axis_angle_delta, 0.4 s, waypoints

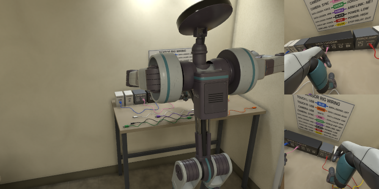R 725 -449 216, 2 27 -96, 100 -8 0, 11, tips 24 36 133, 26 80 135, 9 54 92. L 697 -213 78, 7 -25 -97, -90 -44 4, 11, tips 24 -36 133, 26 -80 135, 9 -55 93. Base. Camera -950 515 817, 91 -21 -36, -23 -97 -2

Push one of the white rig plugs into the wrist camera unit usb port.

right position: 0.0 0.0 0.1; rotation: -0.06 -0.98 -0.20 0.1; gripper: 1.1; thumb: 0.0 -0.1 0.0; index: 0.0 0.0 0.0; middle: 0.0 0.0 -0.1
left position: -5.6 -2.6 -3.2; rotation: 0.02 -0.11 -0.99 23.7; gripper: 1.1; thumb: 0.0 0.0 0.0; index: 0.0 0.0 0.0; middle: 0.0 0.0 0.0
